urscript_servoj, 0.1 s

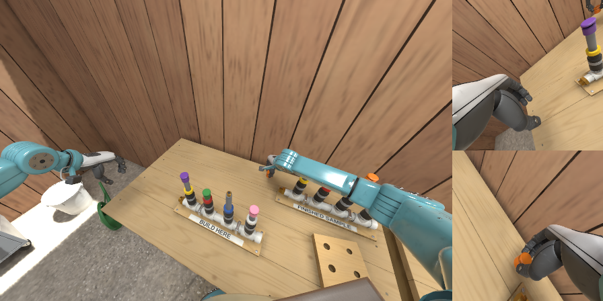R joints 45 44 -61 86 25 -60 63, 550 -306 115, 0 0 -100, 96 -27 0, 21, tips 15 27 124, 21 64 125, 4 64 125. L joints 58 62 -59 95 73 -53 1, 530 324 257, 1 0 -100, -89 46 -1, 36, tips 15 -21 125, 21 -72 126, 4 -73 126. Torso joints 398. Base. Camera 122 -15 700, 72 -13 -68, -17 -98 0
servoj([0.7924, 0.7656, -1.0599, 1.4951, 0.4308, -1.0430, 1.1030]) # right
rq_move(198) # right
set_thumb([0.015, 0.027, 0.124]) # right
set_index([0.021, 0.064, 0.125]) # right
set_middle([0.004, 0.064, 0.125]) # right
servoj([1.0173, 1.0850, -1.0263, 1.6655, 1.2736, -0.9214, 0.0258]) # left
rq_move(158) # left
set_thumb([0.015, -0.021, 0.125]) # left
set_index([0.021, -0.072, 0.126]) # left
set_middle([0.004, -0.073, 0.126]) # left
set_torso([0.398])
set_base([0.000, 0.000, 0.0000])

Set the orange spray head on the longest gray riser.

servoj([0.8265, 0.8280, -1.0536, 1.6948, 0.4830, -1.1595, 1.0855]) # right
rq_move(239) # right
set_thumb([0.016, 0.041, 0.120]) # right
set_index([0.021, 0.055, 0.122]) # right
set_middle([0.005, 0.060, 0.124]) # right
servoj([1.0182, 1.0858, -1.0258, 1.6667, 1.2734, -0.9224, 0.0267]) # left
rq_move(159) # left
